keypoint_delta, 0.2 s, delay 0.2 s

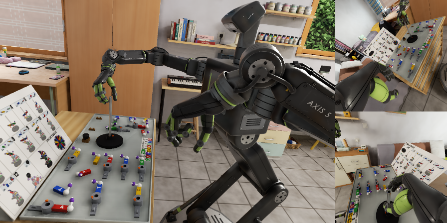R -219 324 885, 44 84 -31, -55 -2 -83, 38, tips 15 20 125, 24 73 126, 6 74 126, -10 41 64, -21 40 57. L 72 236 413, -1 100 0, 89 1 -46, 31, tips 15 -24 125, 24 -70 126, 6 -70 125, -10 -40 66, -21 -39 59. Base. Camera 547, 4 37 93, 99 -11 0

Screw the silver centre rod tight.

R486500461492499577554502567t500501500i499499500m500498500r500500501l500500501 L499500499500501501500501501t500500500i501500500m500499500r500500500l499500499 B500500500
